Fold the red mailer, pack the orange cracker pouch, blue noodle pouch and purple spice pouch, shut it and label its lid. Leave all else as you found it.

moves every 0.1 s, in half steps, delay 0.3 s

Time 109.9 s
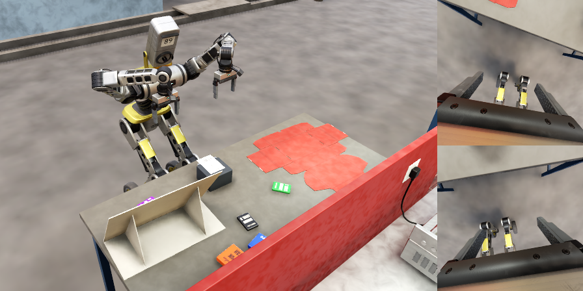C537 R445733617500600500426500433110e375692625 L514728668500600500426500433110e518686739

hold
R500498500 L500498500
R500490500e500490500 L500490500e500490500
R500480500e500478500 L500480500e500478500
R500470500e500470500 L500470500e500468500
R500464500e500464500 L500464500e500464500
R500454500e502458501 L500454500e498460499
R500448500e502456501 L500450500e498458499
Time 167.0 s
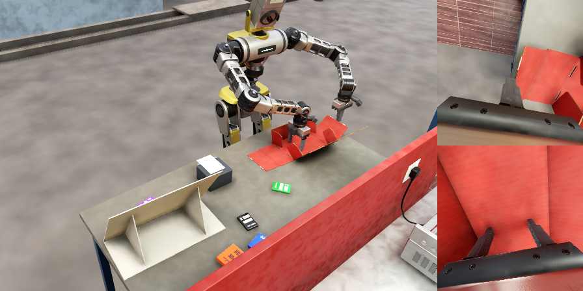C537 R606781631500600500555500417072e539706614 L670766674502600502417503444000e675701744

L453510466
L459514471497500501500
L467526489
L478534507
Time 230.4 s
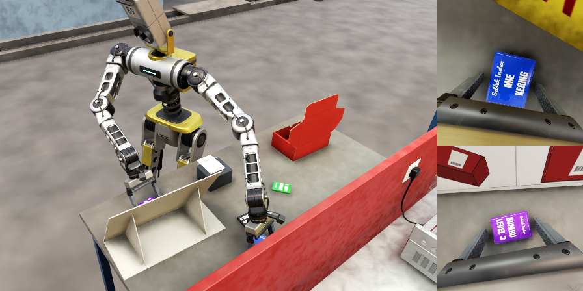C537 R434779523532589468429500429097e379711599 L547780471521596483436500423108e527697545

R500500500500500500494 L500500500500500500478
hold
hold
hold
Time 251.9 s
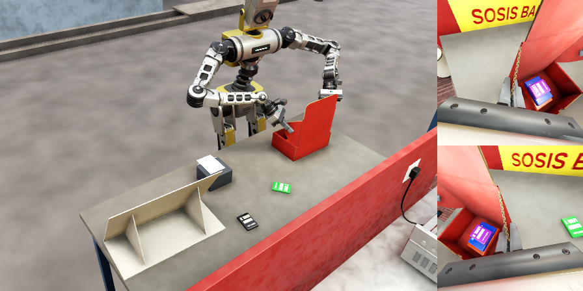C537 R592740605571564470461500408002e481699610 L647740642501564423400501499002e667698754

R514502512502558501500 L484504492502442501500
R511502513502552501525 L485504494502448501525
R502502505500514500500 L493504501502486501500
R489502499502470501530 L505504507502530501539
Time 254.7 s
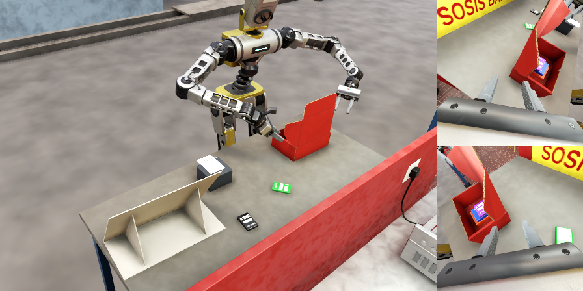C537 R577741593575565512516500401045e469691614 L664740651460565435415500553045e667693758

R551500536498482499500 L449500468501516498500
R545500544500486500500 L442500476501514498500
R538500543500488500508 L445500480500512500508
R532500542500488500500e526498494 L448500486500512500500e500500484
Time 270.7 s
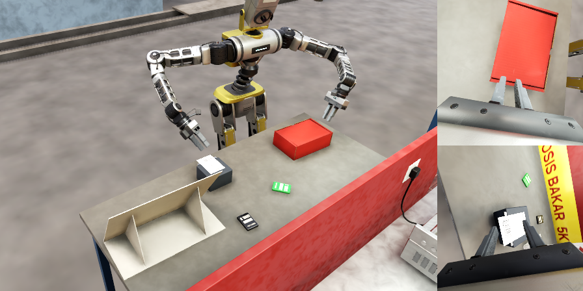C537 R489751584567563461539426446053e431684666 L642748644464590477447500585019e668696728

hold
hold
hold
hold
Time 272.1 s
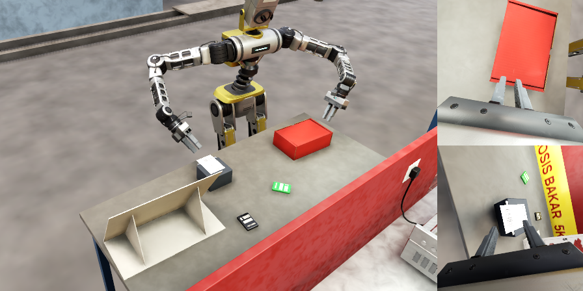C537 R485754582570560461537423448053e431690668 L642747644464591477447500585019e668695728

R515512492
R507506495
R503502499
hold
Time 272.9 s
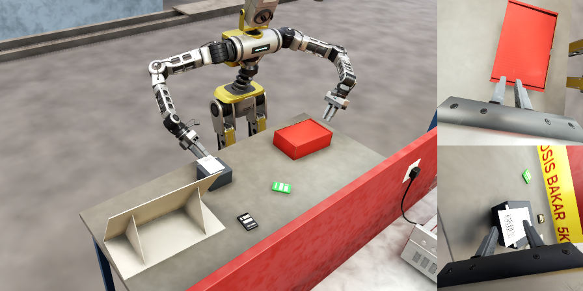C537 R492760578569560460537423447053e433695661 L642748644464591477447500585019e668695728

hold
hold
R500500500500500500475
hold
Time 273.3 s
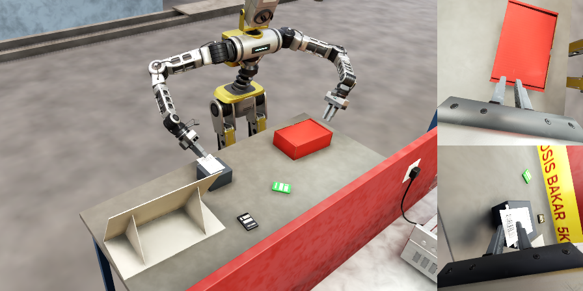C537 R492760578569560460537423447025e433695661 L642748644464591477447500585019e668695728

hold
hold
hold
hold
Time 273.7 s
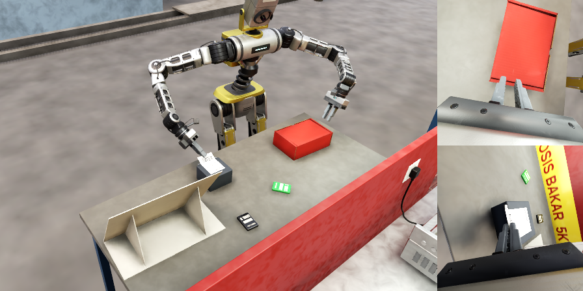C537 R492758578570559459536422449001e433695662 L642747644464590477447501585019e668695728

R500508500
R500490500
R500470500
R504454497
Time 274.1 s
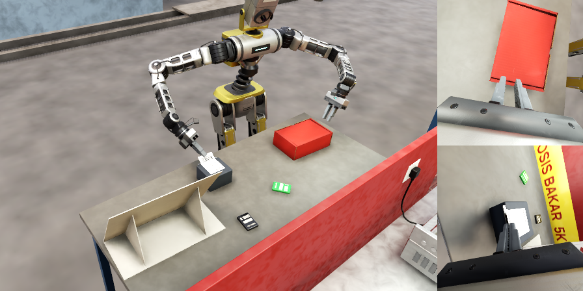C537 R492758578570559459536422449000e433695662 L642748644464590477447500585019e668695728

R506450494
R508444489
R507436490
R503426495
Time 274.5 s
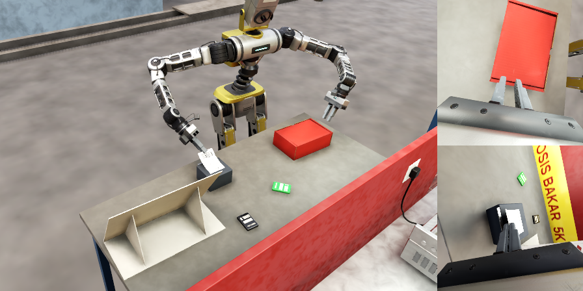C537 R492751578569560460537423447000e432691663 L642747644464590477447500585019e668695728

R501438498
R500470500
hold
hold
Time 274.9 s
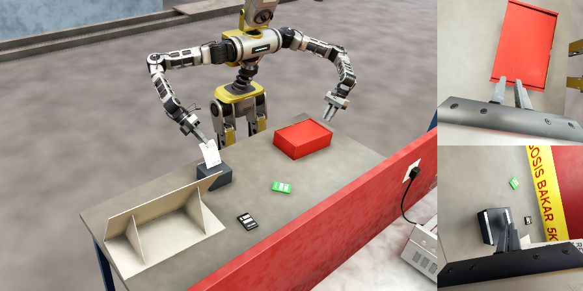C537 R493737576569561460537423447000e431687663 L642747644464590477447500585019e668695728

R500500500
R531500505 L500500500500498500500
R584500513 L498500499
R620500521
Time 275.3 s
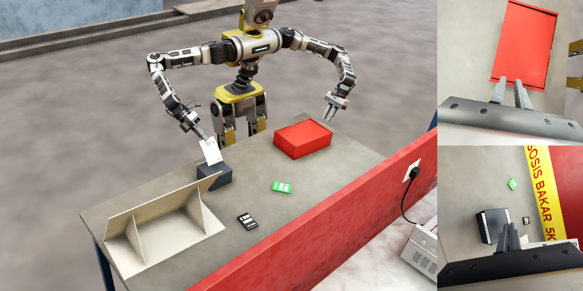C537 R493735576569560460537423447000e431686664 L642748644464591477447500585019e668695728

R625500526500502500500
R617500528
R602500529
R591500528
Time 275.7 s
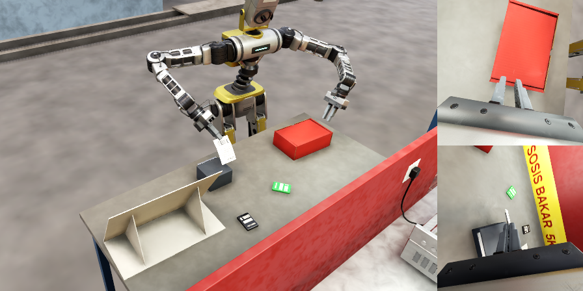C537 R512735579569561460537424447000e432682658 L642748644464591477446500584019e668695728

R589500529
R591500533500502500500
R594500536
R604498544
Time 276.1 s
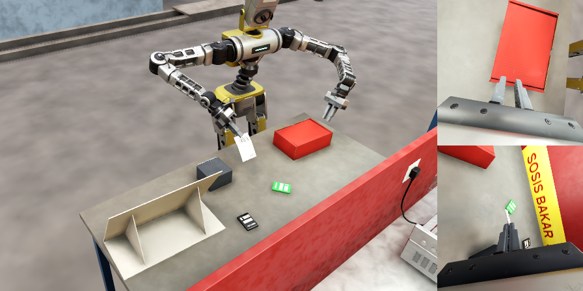C537 R533735586569561460537423447000e437678645 L642748644464591477446500584019e668695728

R612500553
R617500560500504500500e604510402
R618498567e627514407
R615498573e640518420
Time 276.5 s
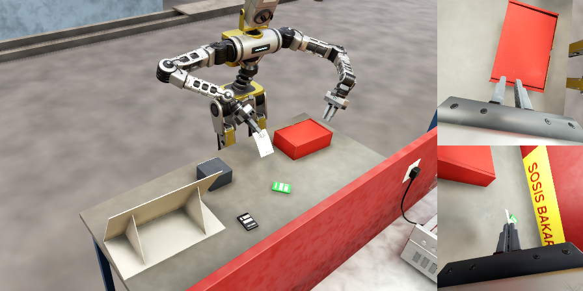C537 R555735595569561460537423447000e447679629 L642747644464591477446500584019e668695728

R611502577e650526439
R607500580501502498500e654528457
R603500584e654528475
R593502581
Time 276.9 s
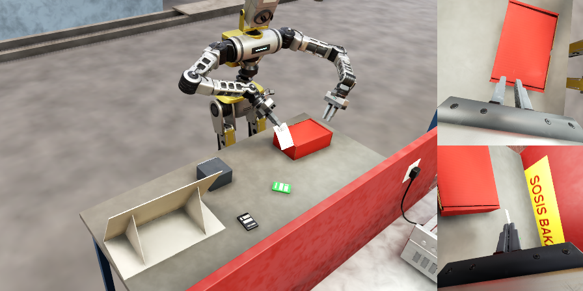C537 R577735608568561459536424447000e474683610 L642748644464591477446500584019e668696728

R582504575
R559514556500500500500
R534528534 L498500499
R512538520 L486504492
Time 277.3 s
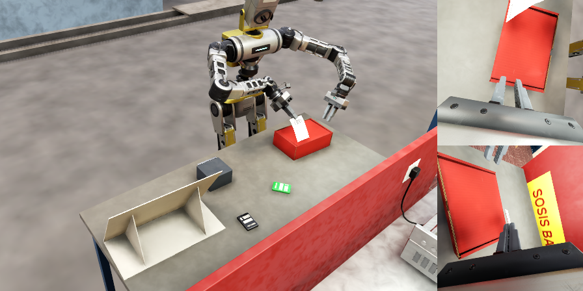C537 R601736627568561458535424446000e506689604 L642748644464591477446500584019e668695728

R498540517e511522508 L469508481
R491538518 L452512470
R488534518 L441514462
R487532516 L430514456e483510448
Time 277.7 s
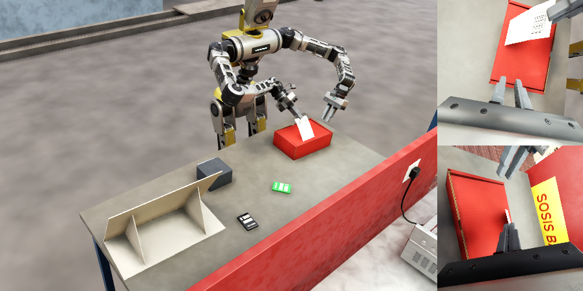C537 R608742635568560458535423446000e520695607 L640748643464591477446500584019e668696728

R490530515 L425510453e478506439
R492528511 L430508453500498500500
R493526510 L439512461
R495524509 L453516473500500500500
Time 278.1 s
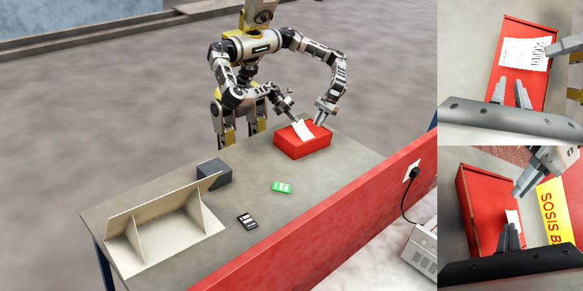C537 R605749638568560458535423446000e521700609 L627751634464591477446500584019e665698718

R496520507 L470520484
R498512504 L483524493502500501500
R499506502 L493526496504500502500
R499502502 L498526499504500502500
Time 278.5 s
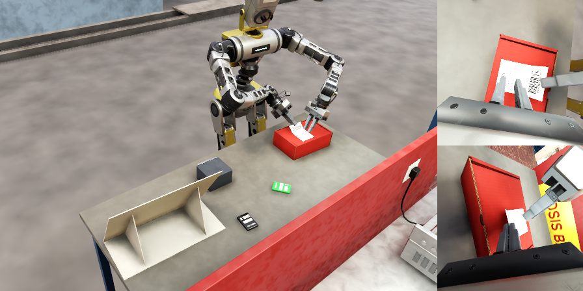C537 R604754640568560458535423446000e521704610 L616753627465591477446500584019e660700707

L500526500504500502500
L500518500498500499500
L500514500488500493500
L500512500488500493500
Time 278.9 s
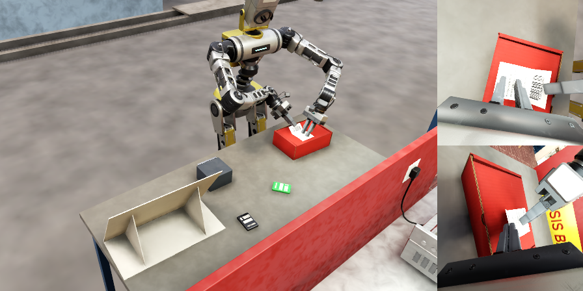C537 R604756641568560458535423446000e521705611 L613759626463591479446497584019e657703705

hold
hold
R499496502500500500520 L499512502504500500500
R499494502 L499512502508500502500
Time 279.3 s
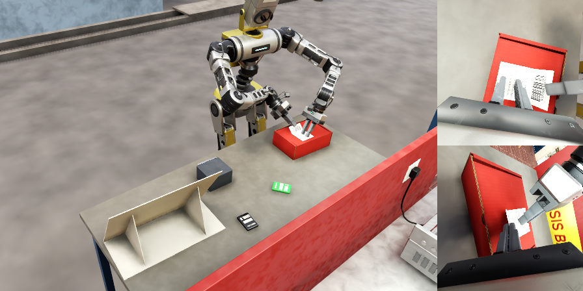C537 R604756641568560458535423446000e520705611 L614759626466590473446504584019e658704707

R489484508 L500512500507500504500
R478476516 L500512500
R471474512503500504500 L499510502
R468480505506502510500e491480491 L499508502
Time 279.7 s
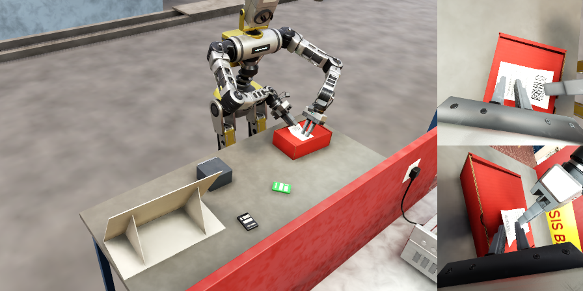C537 R604755641568560458534423446020e521705611 L613759626465590476446501584019e658704706

R455488487518506526500e477462483 L496498507
R441496471530508541505e457444475 L493488512
R431498452535510546500 L486484522
R425498437535510546500 L480484533
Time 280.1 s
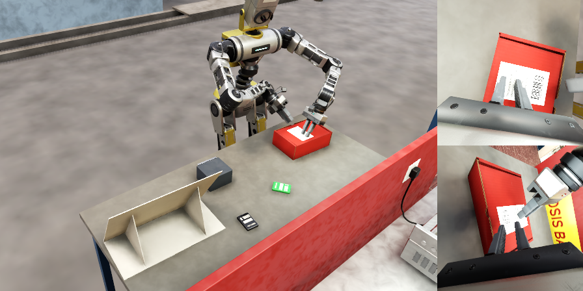C537 R597751643564566460538427443020e519703609 L613759626464590476446500584019e658704706

R424496426535510546500 L475492539e514490521
R427492420534510543509 L474498540500500500500
R428490419529508538500 L480506533498500499500
R428488419524506531500 L487516520496500498500
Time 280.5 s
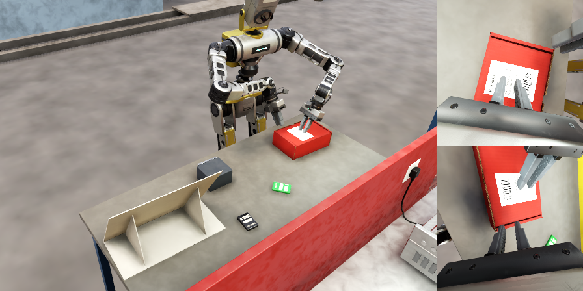C537 R582750632535590476553459425021e506691605 L610757632464591477446500584019e660703709

R428488419520506526500 L493522510496500495500
R432490423517506523500 L494522506
R460494452510502515500 L499514502504500505500
R486498484 L499508502513500509500
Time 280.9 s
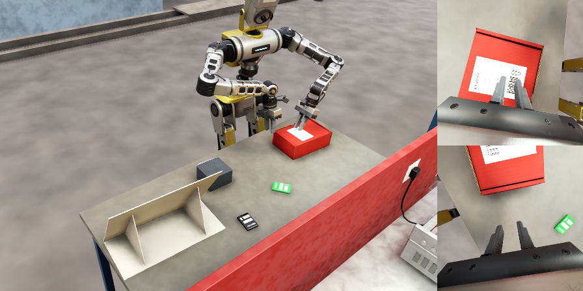C537 R566747614509599494555490417029e492682604 L606759637466591475446503584019e661703713

L500510500509500505500
L499510502499500497500
L499510502
hold
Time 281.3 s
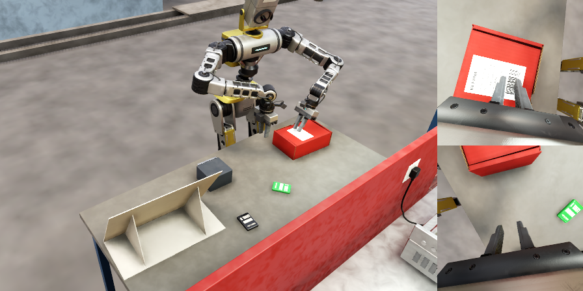C537 R559746605500600500554500416029e487681605 L606760638463590478446498584019e661704713

hold
hold
L503476504
L510446507502502501504
L533436522
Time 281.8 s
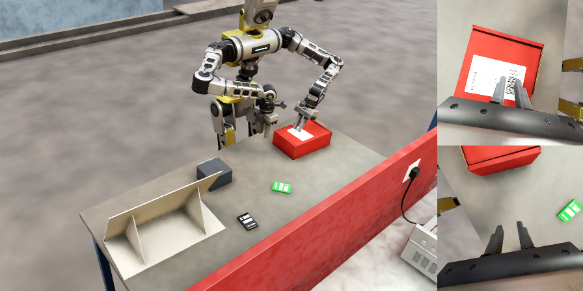C537 R559746605500600500554500416029e487681605 L606760638465591476445501584019e661704713

L561448544500500500506
L583462560
L593470568500500500505
L598474570
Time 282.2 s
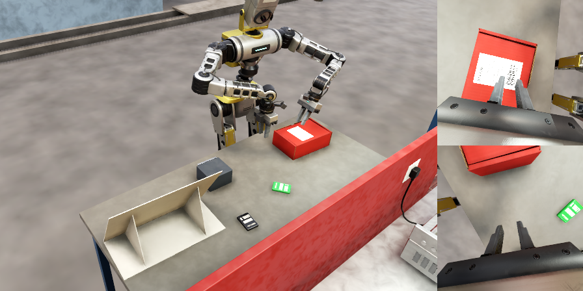C537 R559746605500600500554500416029e487681605 L609751640465591477446500584023e664700716

L598474570500500500506e512464597
L598474570e504464590
L591474567e498468580
L557484542
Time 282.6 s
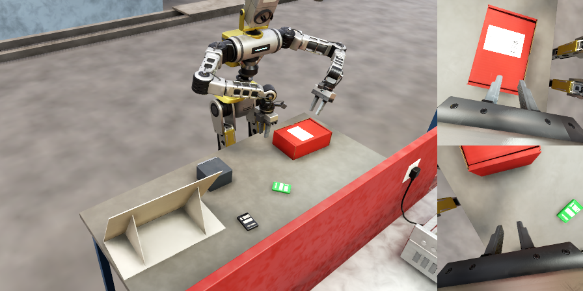C537 R559746605500600500554500416029e487681605 L631743656465591477446501584040e669694736

hold
L500502500
hold
hold
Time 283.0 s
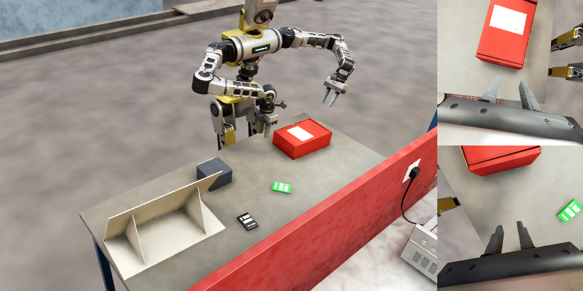C537 R559746606500600500554500416029e487681605 L646739668465590476446501584040e669687752

L500500500
hold
hold
hold
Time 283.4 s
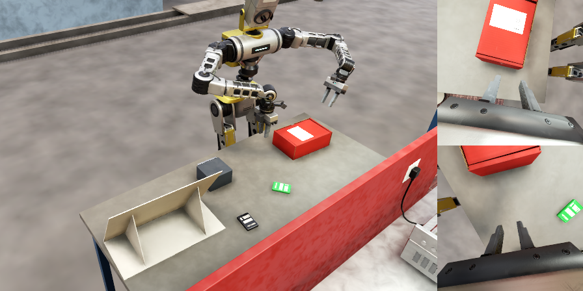C537 R559746605500600500554500416029e487681605 L646739667465591477446501584040e669687752

hold
hold
hold
hold
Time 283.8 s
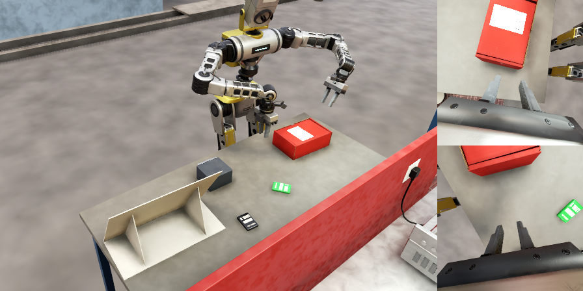C537 R559746605500600500554500416029e487681605 L646739667465591477446500584040e669687752

done
